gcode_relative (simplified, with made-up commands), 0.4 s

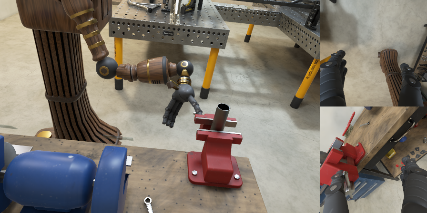R 560 -517 944, 1 -87 -50, -71 34 -61, 126, tips 0 -79 143, 23 74 146, 0 74 146, -23 74 146. L 436 371 1201, 0 0 -100, 0 -100 0, 126, tips 0 76 145, 23 -74 147, 0 -74 147, -23 -74 147. Camera 450 -1236 1502, 2 81 -58, 99 4 9

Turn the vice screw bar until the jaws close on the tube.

T1 G91 G1 X4.9 Y-1.5 Z-73.3 A0.0 B0.0 C0.0 S120.3
T1 M100 (thumb) 0.0 2.8 2.1
T2 G91 G1 X-0.1 Y0.0 Z0.0
